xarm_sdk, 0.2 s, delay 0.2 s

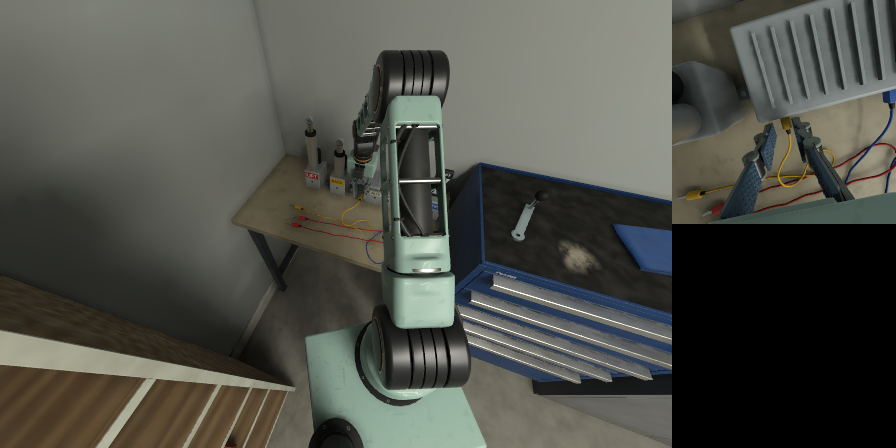R 611 -102 74, 8 -6 -100, -52 -85 1, 28. Camera -7 120 713, 60 -12 -79, -20 -98 0
arm.set_servo_cartesian([610.8, -101.5, 74.1, 179.7, -5.6, -31.3])
arm.set_gripper_position(174)

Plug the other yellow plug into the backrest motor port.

arm.set_servo_cartesian([593.8, -29.8, 95.4, 179.7, -8.0, -7.1])
